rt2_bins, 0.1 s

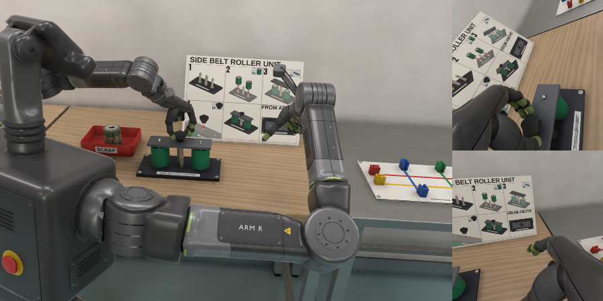R 540 -319 202, 8 57 -82, 99 -14 0, 96, tips 15 -10 124, 23 102 126, 7 104 125, -10 41 66, -21 39 60. L 520 -36 125, 0 0 -100, -90 43 0, 37, tips 15 -21 125, 24 -72 125, 7 -73 125, -10 -40 66, -21 -39 59. Base. Camera -345 -558 643, 80 34 -49, 42 -91 5

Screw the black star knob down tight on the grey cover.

0 128 128 128 128 128 128 0 128 128 128 128 128 128 128 128 128 128 128 128 128 128 128 128 128 128 128 127 170 158 128 128 128 128 128 128 128 128 128 128 128 128 128 128 128 128 128 128
